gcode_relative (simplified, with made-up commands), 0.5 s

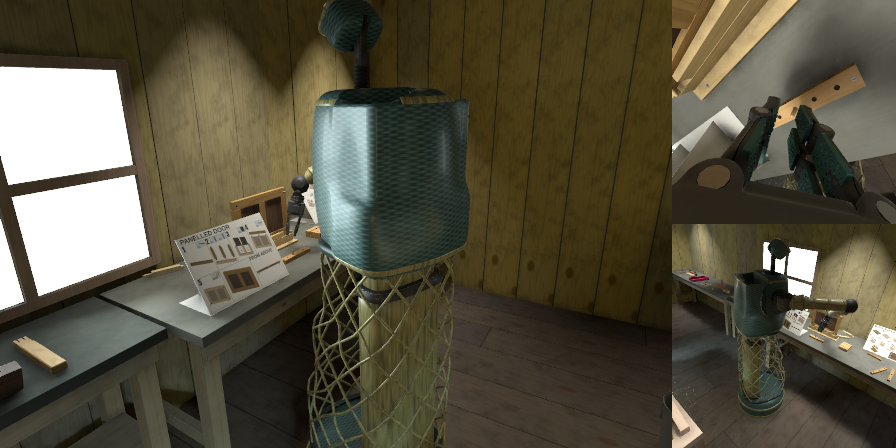R 679 -51 125, -7 32 -95, -51 -82 -24, 22. Base. Camera -1017 830 738, 79 -53 -29, -57 -82 -4

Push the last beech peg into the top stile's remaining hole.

G91 G1 X-19.0 Y14.0 Z-19.7 A3.2 B18.1 C-7.6 S22.0
